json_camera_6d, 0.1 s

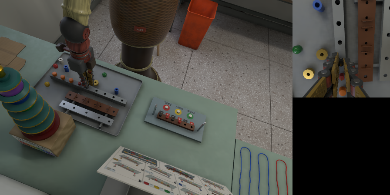R -248 -60 805, -13 52 85, -34 78 -53, 9. Base. Camera 743, 13 -52 -84
{"arm": {"position": [-0.248, -0.060, 0.805], "rotation": [0.930, 0.359, -0.076, -0.343, 0.777, -0.528], "gripper": 0.009}, "base": [0.000, 0.000, 0.000]}

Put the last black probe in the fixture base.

{"arm": {"position": [-0.233, -0.076, 0.773], "rotation": [0.929, 0.362, -0.079, -0.347, 0.776, -0.526], "gripper": 0.000}, "base": [0.000, 0.000, 0.000]}
